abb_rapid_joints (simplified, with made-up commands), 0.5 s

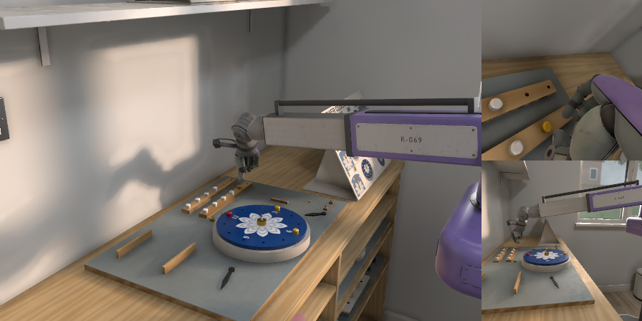R joints 12 80 239 -31 -57 57, 815 -229 63, -1 0 -100, 54 -84 -1, 4, tips 17 31 104, 18 64 104, 7 36 87, -9 31 78, -18 32 70. Torso joints 692. Base. Camera 25 978 650, 52 -79 -34, -83 -55 1
MoveAbsJ [11.7,79.8,239.0,-31.0,-56.7,57.2], v10, fine, tool0;
g_MoveTo 3.9;
Set_thumb [17.5,31.3,103.9];
Set_index [18.5,64.1,104.3];
Set_middle [6.7,36.2,86.7];
Set_ring [-8.6,31.0,78.4];
Set_little [-18.2,32.1,70.3];
Set_torso [692.4];
Set_base [0.0,0.0,0.0];

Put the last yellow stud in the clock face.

MoveAbsJ [12.1,77.1,250.1,-31.3,-53.1,57.2], v100, fine, tool0;
Set_thumb [17.9,31.9,104.0];
Set_index [18.4,63.4,104.2];
Set_middle [6.7,36.3,86.9];
Set_ring [-9.0,31.0,77.2];
Set_little [-17.9,32.2,70.8];
Set_base [0.3,-0.2,0.0];
